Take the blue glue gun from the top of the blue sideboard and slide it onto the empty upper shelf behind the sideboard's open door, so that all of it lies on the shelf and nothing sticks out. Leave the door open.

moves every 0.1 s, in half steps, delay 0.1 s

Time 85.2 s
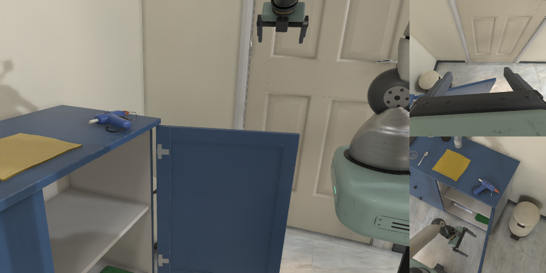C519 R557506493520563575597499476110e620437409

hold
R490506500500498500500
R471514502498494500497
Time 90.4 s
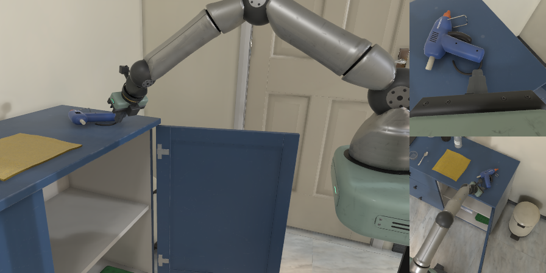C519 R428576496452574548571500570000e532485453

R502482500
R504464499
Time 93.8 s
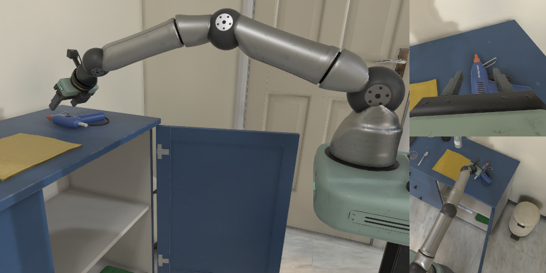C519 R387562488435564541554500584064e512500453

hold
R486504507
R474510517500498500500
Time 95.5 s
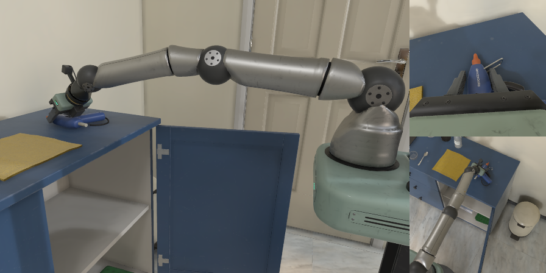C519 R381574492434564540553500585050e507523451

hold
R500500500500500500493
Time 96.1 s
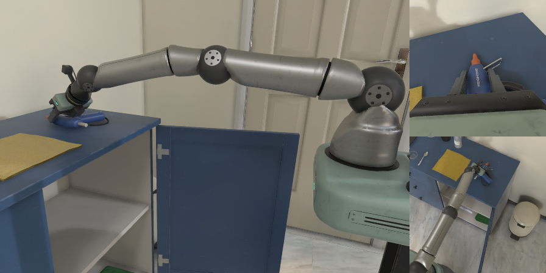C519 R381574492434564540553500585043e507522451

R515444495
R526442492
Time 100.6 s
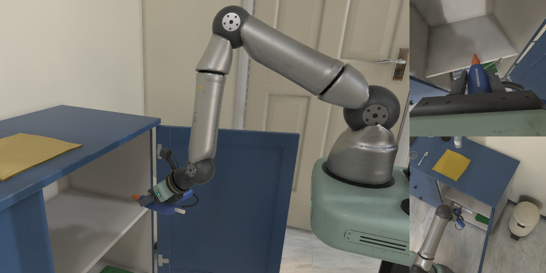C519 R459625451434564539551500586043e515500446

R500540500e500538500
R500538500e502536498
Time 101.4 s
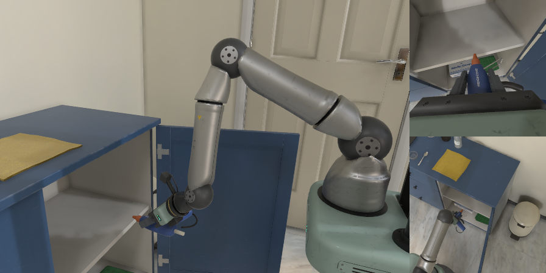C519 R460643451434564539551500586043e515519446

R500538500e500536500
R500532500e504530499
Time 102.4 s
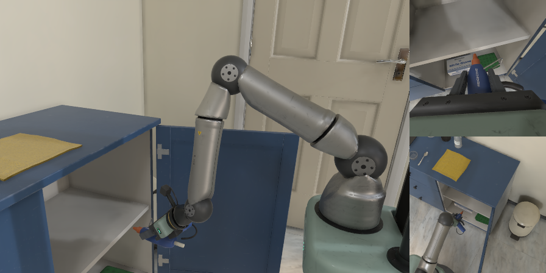C519 R459652451433564539551500586043e516528446

R436516523500488498500
R418520527500484498500
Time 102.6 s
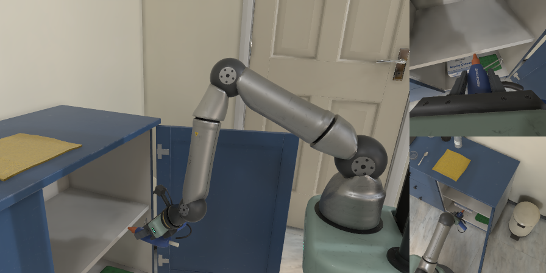C519 R453654453432564537548500588043e516530447

R409524531500482500500
R404522534500482500500
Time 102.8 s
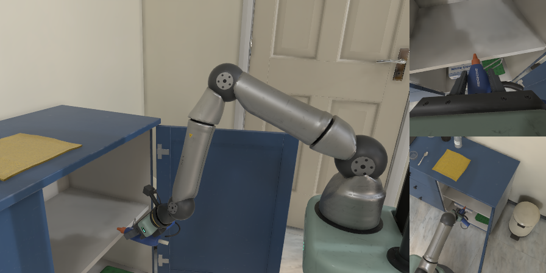C519 R444656456430564533543500590043e514533449

R402522536500484500500
R405522532500486500500
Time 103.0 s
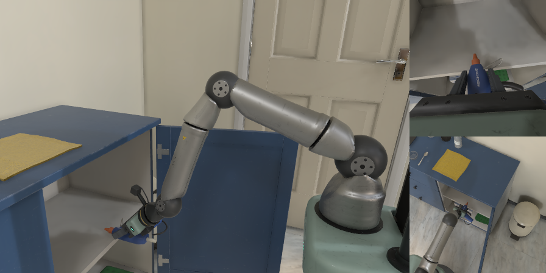C519 R433659460428564528537500593043e513538451

R409520531500488500500
R411516532500492500500e489566520
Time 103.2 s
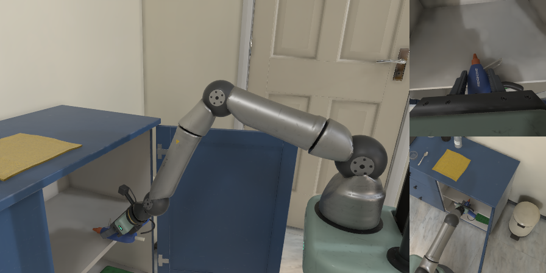C519 R422662463427564525532500595043e511545453

R415516530500494500500e492568519
R421514532e487568503
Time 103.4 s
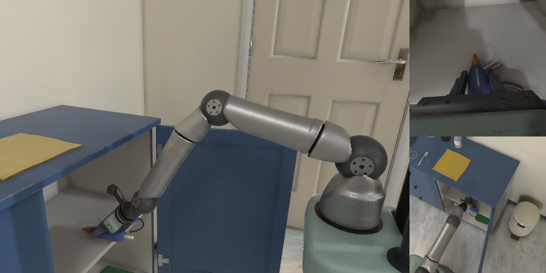C519 R412664467427564523530500596043e510552455

R426512529
R431510526
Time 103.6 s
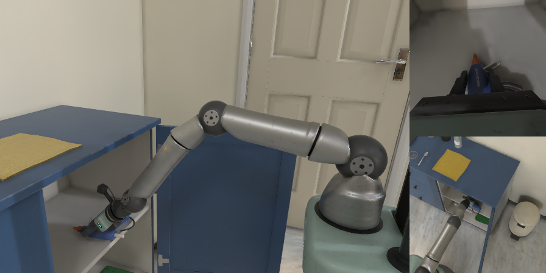C519 R404665470426564522529500596043e509559455

R440506520
R451504516
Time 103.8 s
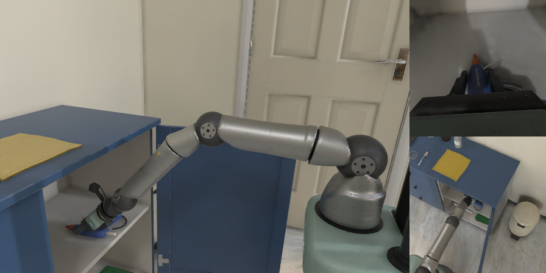C519 R396666473426564522528500596043e507566451

R460504514
R467504511
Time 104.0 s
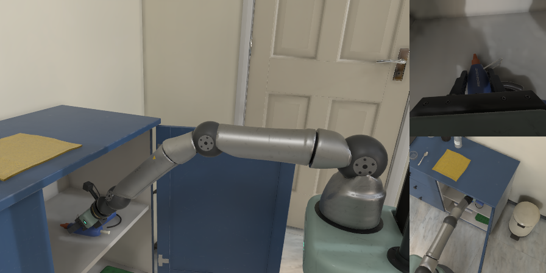C519 R391666475426564522528500596043e505572447

R481504504
hold
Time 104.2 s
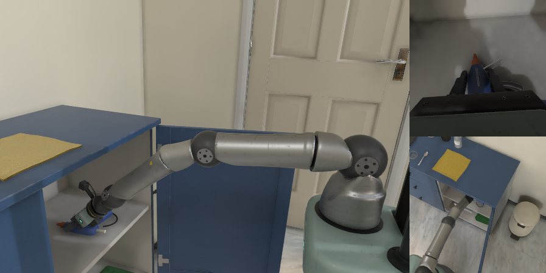C519 R388666476426564522528500596043e504578443

hold
hold
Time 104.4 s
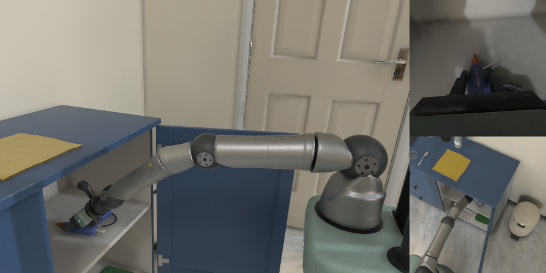C519 R388666476426564522528500596043e504579442

R500504500498500500512
hold
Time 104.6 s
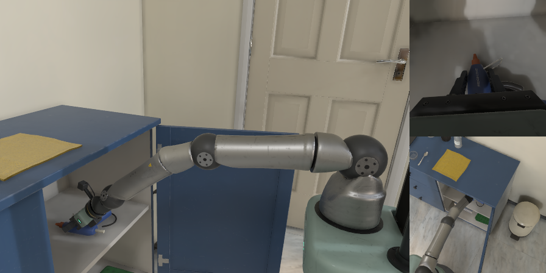C519 R388666476426564522528500596044e504579442

R500502500
hold
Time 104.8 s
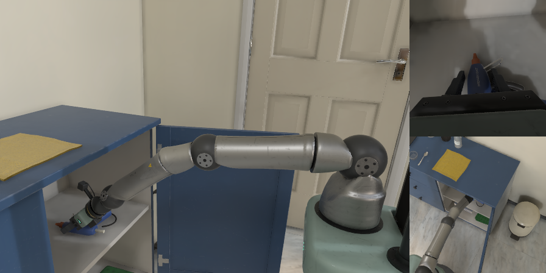C519 R388666476426564522528500596055e504580442

R508494500
R519482496
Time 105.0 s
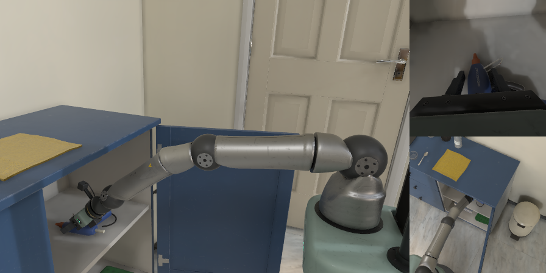C519 R388666476426564522528500596055e504580442

R530468492
R540462486
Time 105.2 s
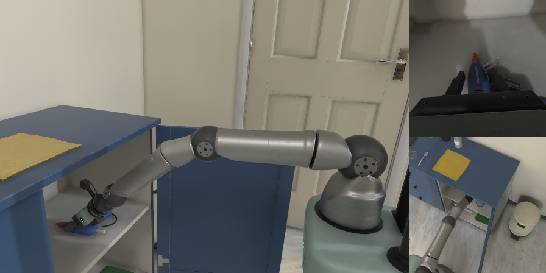C519 R391664475426564522529500596055e504574444

R551462481500500500505
R567466474
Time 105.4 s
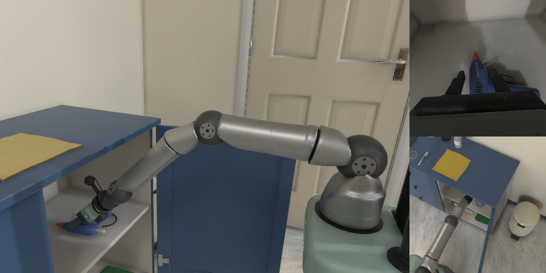C519 R395659474426564522529500596055e506565449

R581472469500500500506e531418536
R590476465e532424530
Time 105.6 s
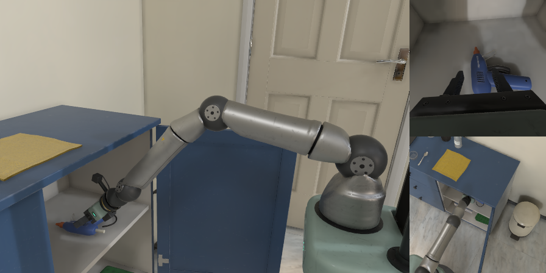C519 R404656471426563522529500596065e509556455

R592480463500500498506
R591480467
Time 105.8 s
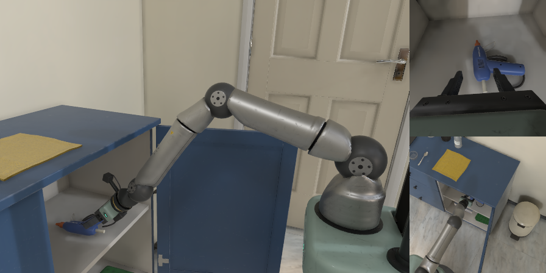C519 R414653466426563522529500596071e513547458

R591482467498500500505
R593482467
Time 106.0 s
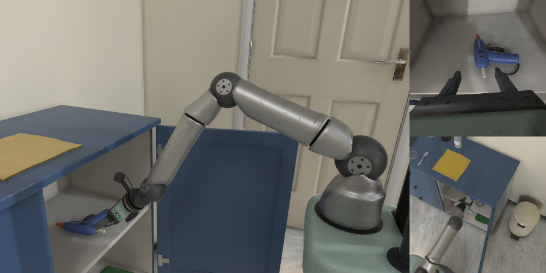C519 R424651462426564522528500596076e516540460

R589482467500500500505
R585484470
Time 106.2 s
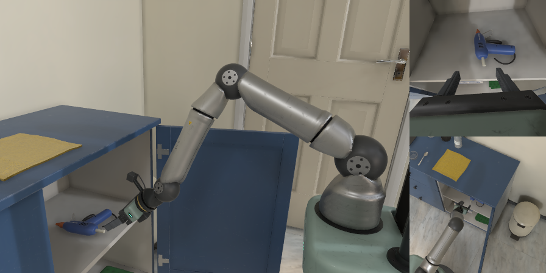C519 R434648459426563522528500596081e520534462

R569488476
R549492484
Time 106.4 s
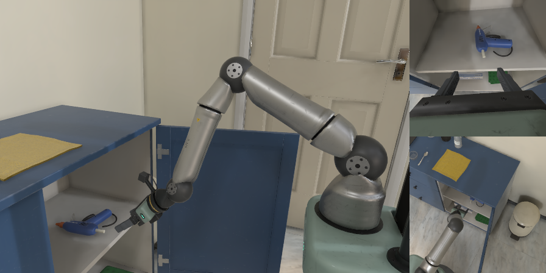C519 R443646456426563522528500596081e522530463

R529496490
hold
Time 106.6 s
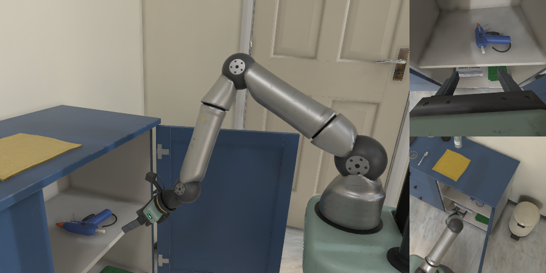C519 R447645454426563522528500596081e524527463

R502502500498500498503
hold
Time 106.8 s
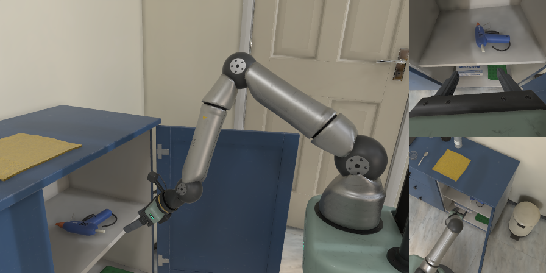C519 R448645454426563522528500596081e524527463

R500500500500502500500
hold
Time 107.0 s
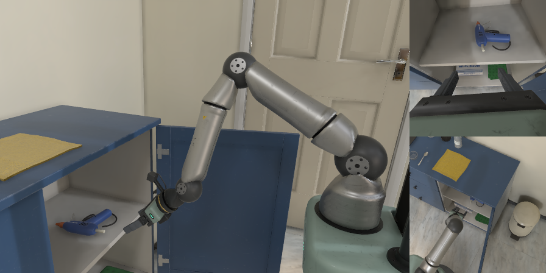C519 R448645454426564522528500596084e524526463

R500500500
hold
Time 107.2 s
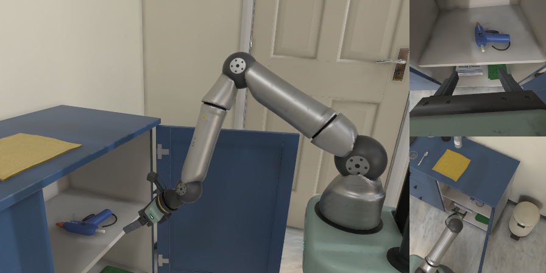C519 R448645454426564522529500596084e524526463

hold
hold
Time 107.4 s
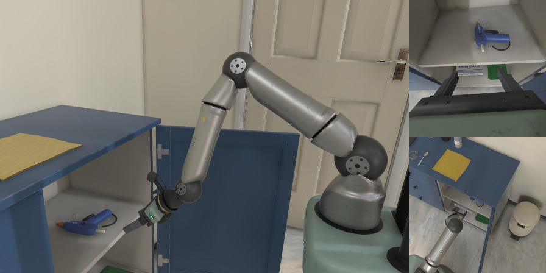C519 R448645454426564522529500596084e524526463

hold
hold
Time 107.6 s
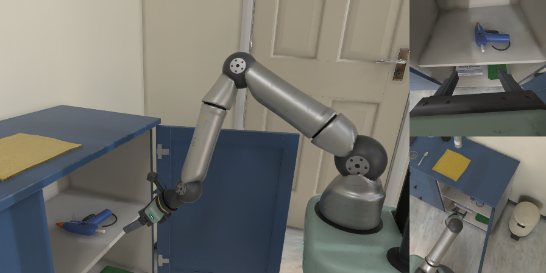C519 R448645454426564522529500596084e524526463

hold
hold
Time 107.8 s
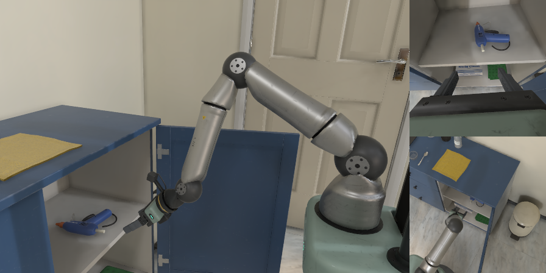C519 R448645454426564522529500596084e524526463

done
